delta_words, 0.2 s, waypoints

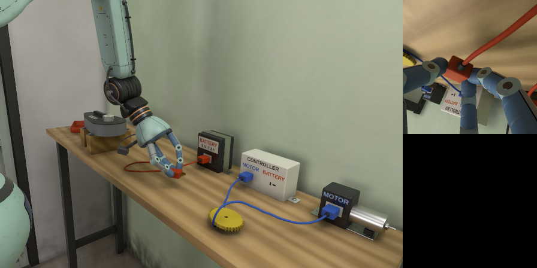R -56 281 675, 59 78 -21, 34 0 94, 15, tips 0 -35 146, 5 1 147, -5 1 147. Base. Camera 335, 1 26 96, 100 -5 0

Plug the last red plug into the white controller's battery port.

R right 43 up 39 near 13 ccw 15 open 12t500516494i475488482m525487481 B500500500
